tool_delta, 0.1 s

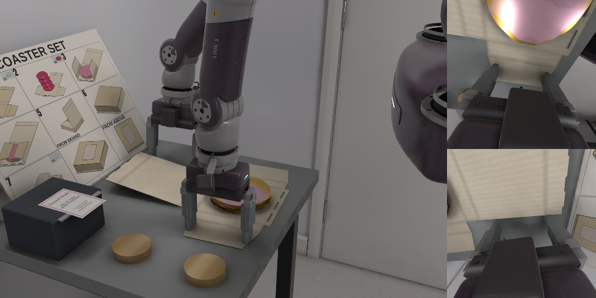R -110 466 981, -8 99 -12, -95 -4 31, 94. L -10 477 718, 0 100 0, 93 0 -37, 94. Base. Camera 1340, 0 42 91, 100 0 0

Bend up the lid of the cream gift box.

R501499498496516494500 L501500507500500502501 B500500500
